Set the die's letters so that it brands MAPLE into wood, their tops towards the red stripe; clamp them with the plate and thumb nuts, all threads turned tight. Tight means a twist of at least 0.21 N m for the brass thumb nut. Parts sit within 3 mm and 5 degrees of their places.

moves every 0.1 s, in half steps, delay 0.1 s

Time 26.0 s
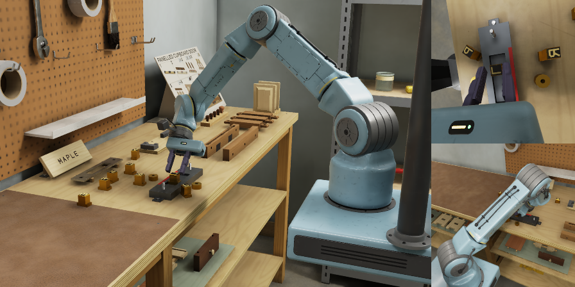C516 R469624613476574437405495531029e536529630

R478486537539454526500
R473496545546442531500
R471498548550436529500
R471500550551432525500
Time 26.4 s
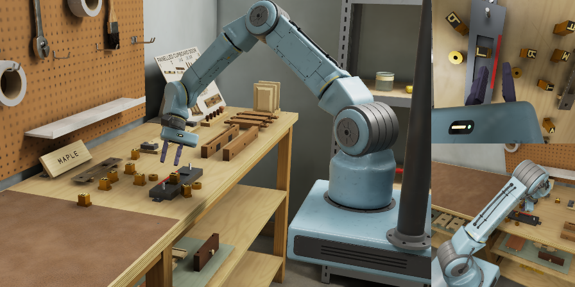C516 R464622622482588455405472485026e533527627

R471500550549426521500
R475502551547424515500
R475504551547424511500
R475504551546422505500
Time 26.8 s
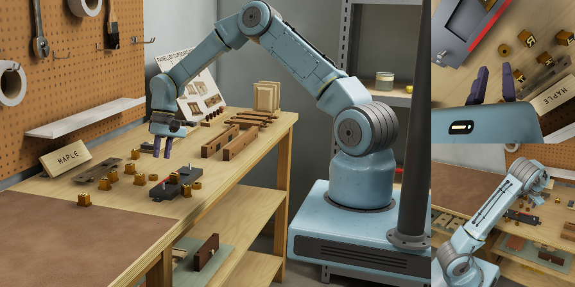C516 R459622632488597478430476433026e529527623

R477504553544422498500
R477506553541422492500
R477506555541420488500
R477506555539422482500
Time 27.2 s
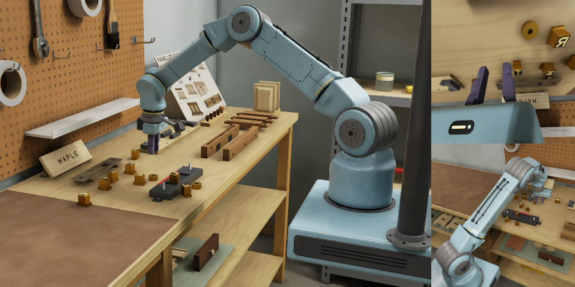C516 R453623645497600508489508401026e520531618

R479504557537422478500
R477504559536420472500
R479504561534422466500e465540488
R477504561532426460500e465546486
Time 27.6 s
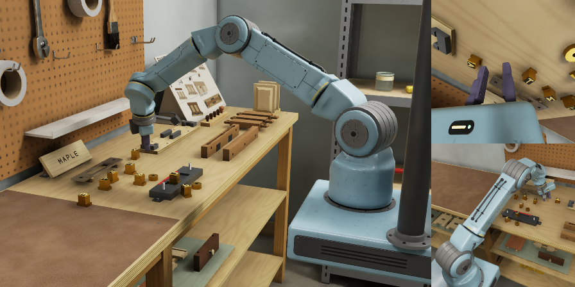C516 R448623658504594535549529418026e513538614

R477504561533430456500e463550482
R477502559531432454500
R479500557527438451500
R481500549521450455500
